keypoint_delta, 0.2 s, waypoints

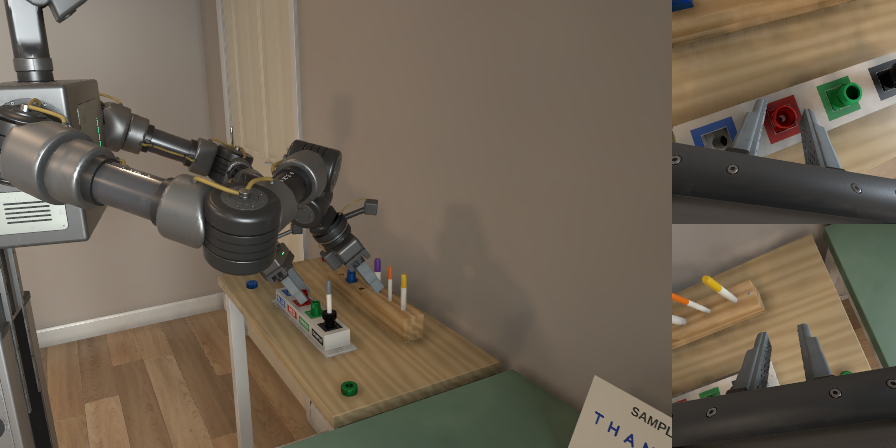R 61 410 995, 55 82 17, 29 0 -96, 29. L -90 522 1202, 58 81 -5, -8 0 -100, 36. Base. Camera 582, -1 28 96, 100 2 0

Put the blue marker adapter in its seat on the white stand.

R500500500 L500492500500500500500500500 B500500500
